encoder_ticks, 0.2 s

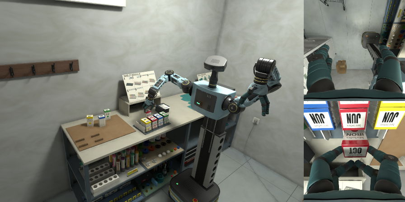R joints 61 105 -77 128 -110 80 -155, 319 -482 163, 2 -30 -95, 100 5 1, 49, tips 19 -31 131, 19 35 131, -19 8 126, -19 -7 126. L joints 5 143 8 72 -39 115 -95, 344 438 580, 0 0 -100, 0 -100 0, 112, tips 19 66 131, 19 -66 131, -19 -66 131, -19 66 131. Torso joints 794. Base. Camera 1305 789 969, -58 -71 -40, -79 61 6
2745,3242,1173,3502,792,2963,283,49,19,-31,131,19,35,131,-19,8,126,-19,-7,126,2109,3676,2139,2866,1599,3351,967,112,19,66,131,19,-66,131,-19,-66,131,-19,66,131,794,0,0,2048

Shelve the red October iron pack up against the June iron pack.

2709,3218,1137,3493,744,2913,321,34,19,-13,127,19,6,124,-19,8,125,-19,-7,126,2111,3676,2139,2867,1599,3351,967,112,19,66,131,19,-66,131,-19,-66,131,-19,66,131,794,0,0,2048
